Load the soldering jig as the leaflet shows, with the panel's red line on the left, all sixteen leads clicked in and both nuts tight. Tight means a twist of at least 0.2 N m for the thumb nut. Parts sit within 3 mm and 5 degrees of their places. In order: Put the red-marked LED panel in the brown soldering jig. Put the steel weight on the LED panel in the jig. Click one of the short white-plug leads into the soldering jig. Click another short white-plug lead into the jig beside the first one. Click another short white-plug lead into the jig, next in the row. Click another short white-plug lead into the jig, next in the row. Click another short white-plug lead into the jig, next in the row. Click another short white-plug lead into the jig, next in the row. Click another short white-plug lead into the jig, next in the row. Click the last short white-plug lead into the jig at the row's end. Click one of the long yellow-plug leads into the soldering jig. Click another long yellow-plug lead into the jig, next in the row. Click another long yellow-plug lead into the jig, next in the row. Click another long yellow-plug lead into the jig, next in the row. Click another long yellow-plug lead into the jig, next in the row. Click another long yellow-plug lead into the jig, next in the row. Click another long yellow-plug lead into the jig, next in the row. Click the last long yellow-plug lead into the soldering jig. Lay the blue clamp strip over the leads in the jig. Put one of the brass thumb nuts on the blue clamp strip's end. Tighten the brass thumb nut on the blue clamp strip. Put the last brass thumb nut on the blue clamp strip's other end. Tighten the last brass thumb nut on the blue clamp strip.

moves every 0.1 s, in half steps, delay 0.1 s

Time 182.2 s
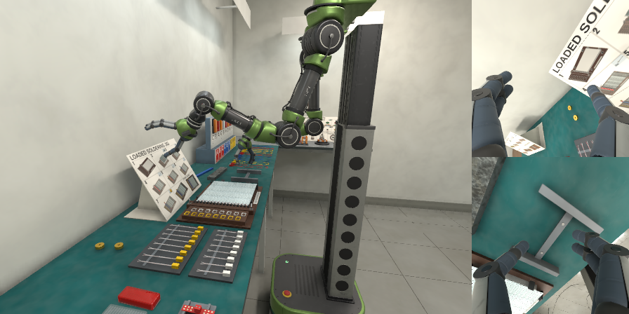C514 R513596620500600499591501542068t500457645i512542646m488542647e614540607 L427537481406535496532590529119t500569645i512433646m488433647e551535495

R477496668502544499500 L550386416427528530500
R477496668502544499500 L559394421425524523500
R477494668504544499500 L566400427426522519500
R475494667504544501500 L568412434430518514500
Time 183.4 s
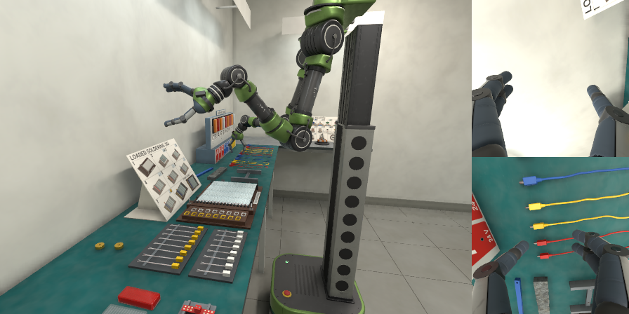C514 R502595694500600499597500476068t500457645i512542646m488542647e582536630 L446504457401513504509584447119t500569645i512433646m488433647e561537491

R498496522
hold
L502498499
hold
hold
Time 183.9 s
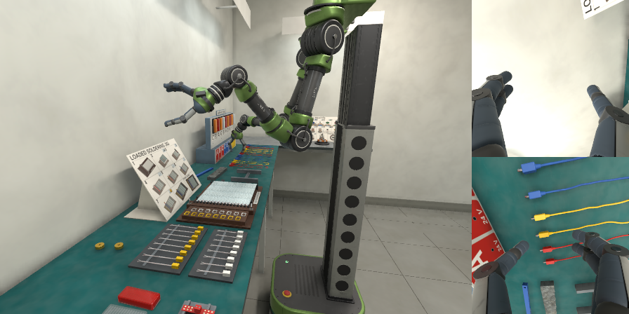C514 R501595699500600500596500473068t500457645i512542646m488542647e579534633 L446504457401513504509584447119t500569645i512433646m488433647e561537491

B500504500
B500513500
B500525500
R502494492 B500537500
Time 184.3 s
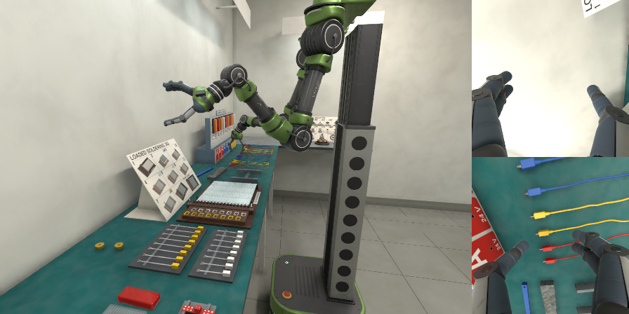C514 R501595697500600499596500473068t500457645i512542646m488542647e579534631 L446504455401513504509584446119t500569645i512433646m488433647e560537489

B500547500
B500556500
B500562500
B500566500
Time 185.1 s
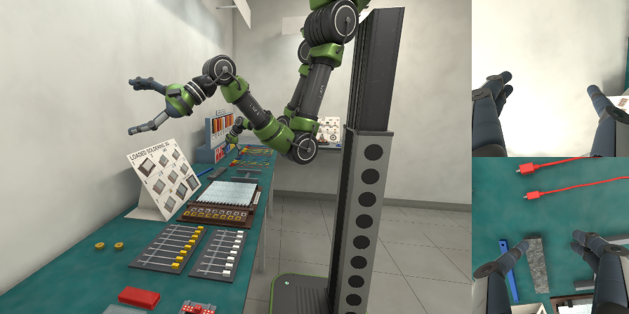C514 R492595649500600500596500473068t500457645i512542646m488542647e571534587 L437504408401513504509584447119t500569645i512433646m488433647e552537445

B500550500
B500540500
B500530500
B500517500
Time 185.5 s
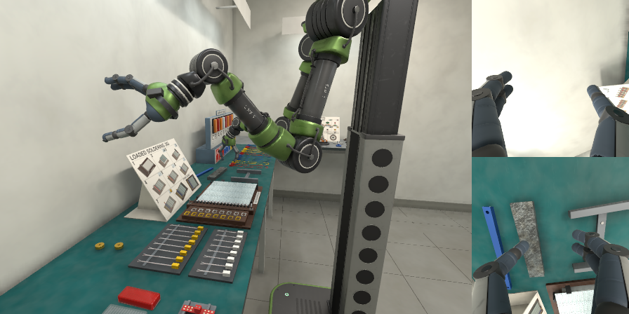C514 R488594629500600500596500473068t500457645i512542646m488542647e567534566 L433505387401513504509584447119t500569645i512433646m488433647e548537424

hold
hold
hold
hold
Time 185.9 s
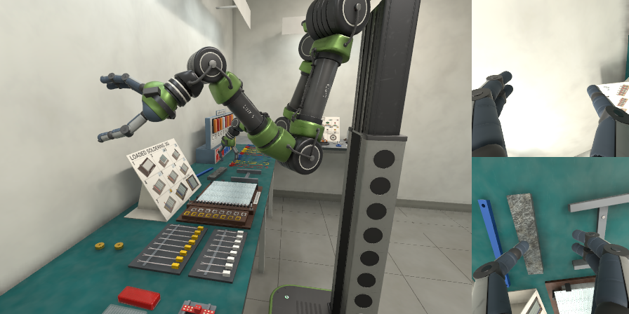C514 R488595628500600500596500473068t500457645i512542646m488542647e566534562 L432504386401513504509584447119t500569645i512433646m488433647e547537420

hold
hold
R482500505
R462506517
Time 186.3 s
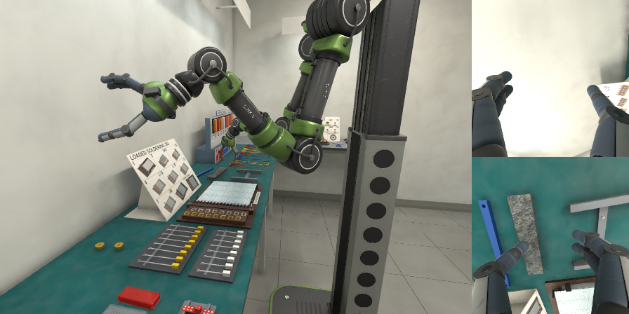C514 R488595628500600500596500473068t500457645i512542646m488542647e566534562 L432504386401513504509584447119t500569645i512433646m488433647e547537420

R441514527500502500500
R434520530
R443524526
R458524517
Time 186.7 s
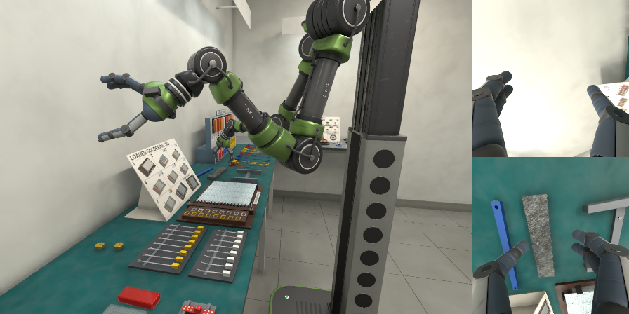C514 R478597632500600500596499472068t500457645i512542646m488542647e559531567 L432504386401513504509584447119t500569645i512433646m488433647e547537420

R477518508
hold
hold
hold
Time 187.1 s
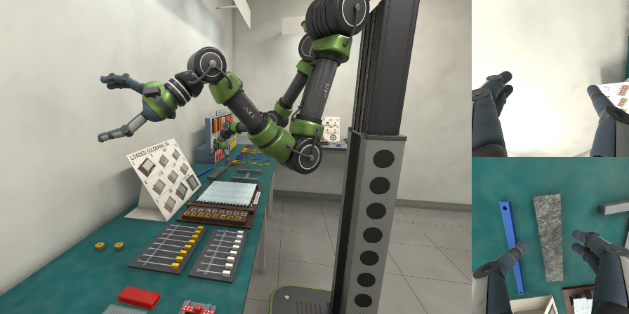C514 R474600633500600500596500472068t500457645i512542646m488542647e554527571 L432504386401513504509584447119t500569645i512433646m488433647e547537420

hold
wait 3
R504498501
hold
hold
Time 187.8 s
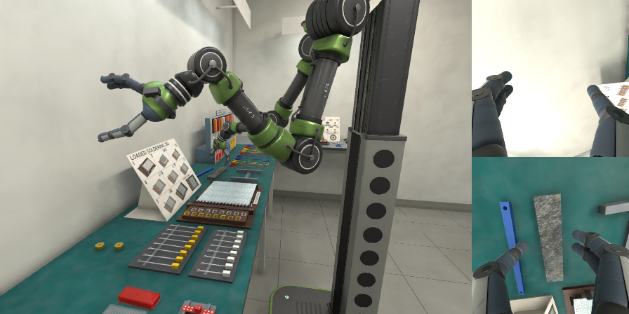C514 R474600633500600500596500472068t500457645i512542646m488542647e554527571 L432504386401513504509584447119t500569645i512433646m488433647e547537420

hold
R495512480
R490528462
R486542446
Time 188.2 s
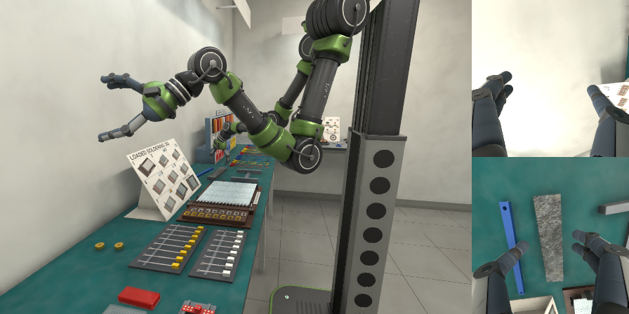C514 R474601633500600500596500472068t500457645i512542646m488542647e554527571 L432504386401513504509584447119t500569645i512433646m488433647e547537420

R486546444
R489544456
R493540471
R498538485
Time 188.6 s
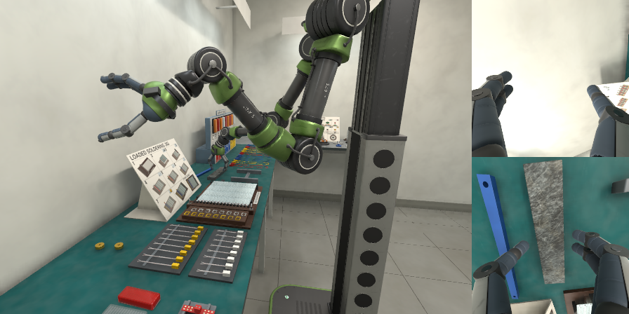C514 R471609624500600500596500472068t500457645i512542646m488542647e553528568 L432504386401513504509584447119t500569645i512433646m488433647e547537420

R499534496
R501524498
hold
R502504499
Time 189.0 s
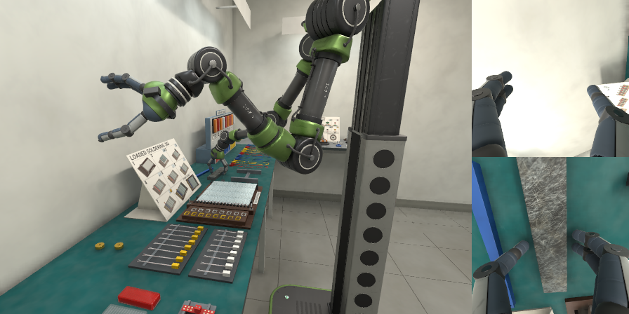C514 R471614623500600500596500472068t500457645i512542646m488542647e551527568 L432504386401513504509584447119t500569645i512433646m488433647e547537420

hold
hold
Rt500504500i500496500m500496500
Rt500512500i500488500m500488500
Rt500512500i500488500m500488500
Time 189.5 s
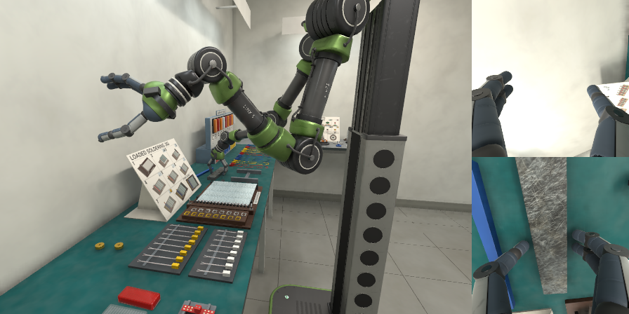C514 R471615623500600500596500472067t500458645i512541646m488541647e551527569 L432504386401513504509584447119t500569645i512433646m488433647e547537420

Rt500512500i500488500m500488500
Rt500504499i500497499m500496499
Rt500515496i500490498m500489497
Rt500527490i500480494m500479494
Rt500534485i500474491m500474491
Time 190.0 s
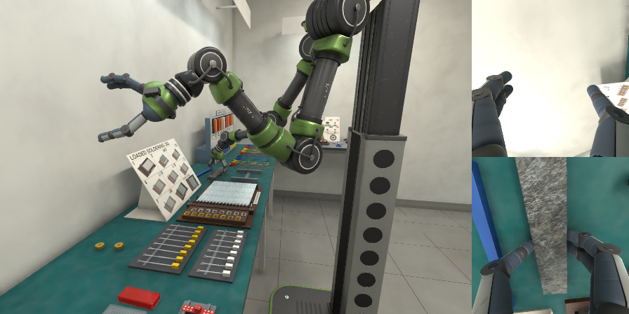C514 R471615623500600500596500472045t500469645i512531646m488530647e551527569 L432504386401513504509584447119t500569645i512433646m488433647e547537420

Rt500533486i500474492
Rt500534486i500473491m500472491
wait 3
R502488499
R502480499
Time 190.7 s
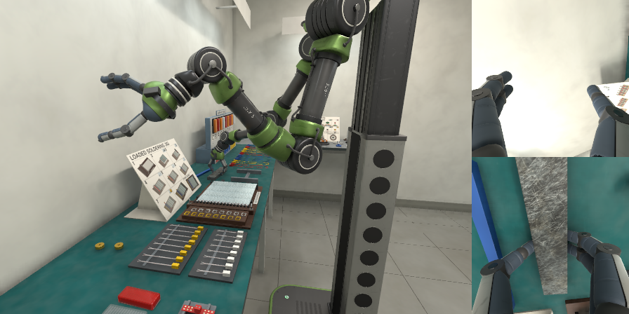C514 R471615623500600500596500472042t500470644i512530646m488530646e551527569 L432504386401513504509584447119t500569645i512433646m488433647e547537420

R502466499
R502448499
R500422500
R502406494
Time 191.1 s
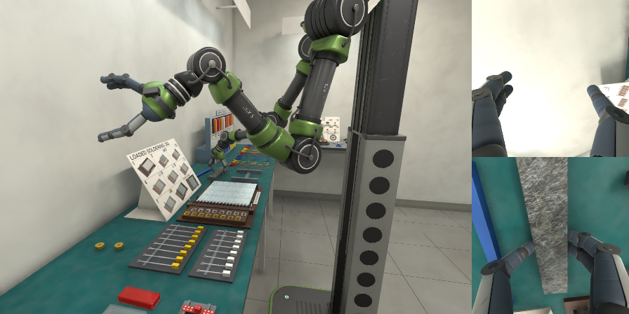C514 R472613623501600499596499472042t500471644i512530646m488530647e553528567 L432504387401513504509584447119t500569645i512433646m488433647e547537420

R508396479502490501500
R514406464502478501500
R519428453502464501500
R524454444500456500500
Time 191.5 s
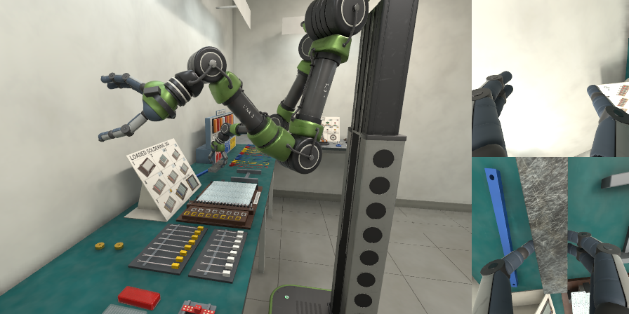C514 R472600621500600500597500476042t500471644i512530646m488530647e557531563 L432504386401513504509584447119t500569645i512433646m488433647e547537420

R526472437500452500500
R527482433500450500500
R529488431500448500500
R529490431498448499500
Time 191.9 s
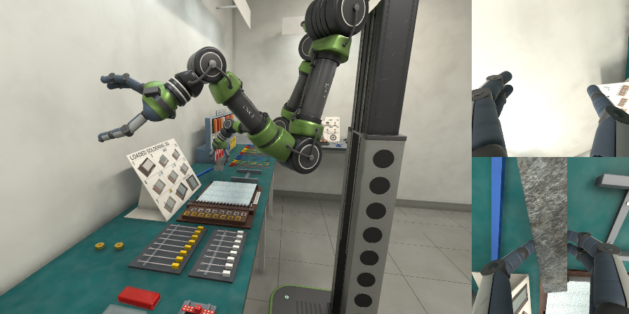C514 R476595612500600501600500501042t500471644i512530646m488530647e563534559 L432504386401513504509584447119t500569645i512433646m488433647e547537420

R531488432498448499500
R529488431498450499500
R532488430500450500500
R530488429500450500500
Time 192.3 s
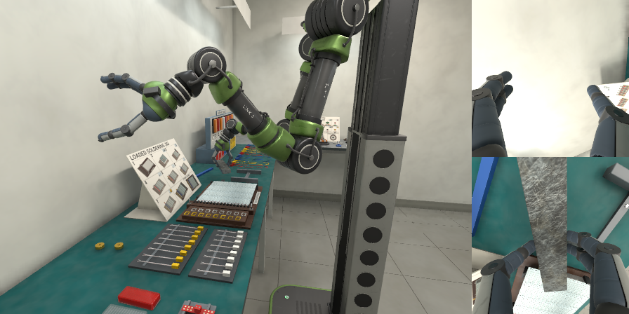C514 R481596601500600501595499530042t500471644i512530646m488530647e568536554 L432504386401513504509584447119t500569645i512433646m488433647e547537420

R532488430500448500500
R530488429498450499500
R530488429498450499500
R530488429498450499500
